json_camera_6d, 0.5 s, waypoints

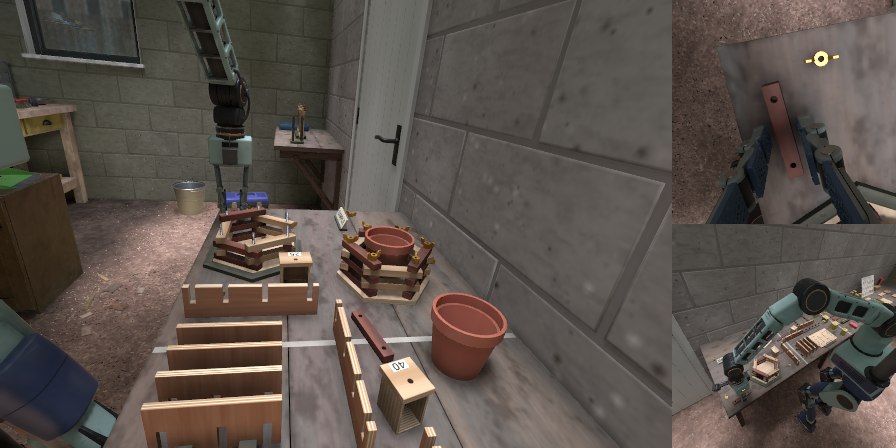R -259 -34 834, -8 92 38, 97 -1 24, 30. Base. Camera 334, 8 -92 -38
{"arm": {"position": [-0.259, -0.034, 0.834], "rotation": [-0.230, -0.391, 0.891, 0.970, -0.014, 0.244], "gripper": 0.030}, "base": [0.000, 0.000, 0.000]}

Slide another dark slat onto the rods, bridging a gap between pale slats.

{"arm": {"position": [-0.259, -0.033, 0.834], "rotation": [-0.230, -0.391, 0.891, 0.970, -0.014, 0.244], "gripper": 0.009}, "base": [0.000, 0.000, 0.000]}
